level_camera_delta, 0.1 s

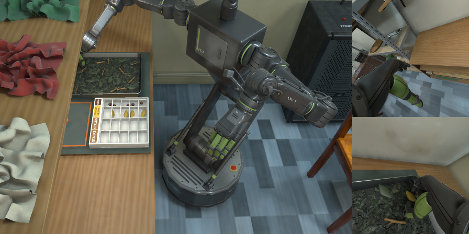R -449 1205 1355, -2 100 1, -72 -2 69, 17, tips 17 24 107, 17 70 108, 6 44 74, -10 40 66, -22 39 60. L 181 846 617, 0 100 0, 72 0 69, 96, tips 15 12 123, 21 -106 124, 4 -106 125, -13 -107 122, -28 -104 102. Base. Camera 1231, 4 77 64, 100 -5 0

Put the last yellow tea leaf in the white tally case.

R500500500500500500495t501505500i501494500m500500500r500500500l500500500 L500500500500500500500 B500500500
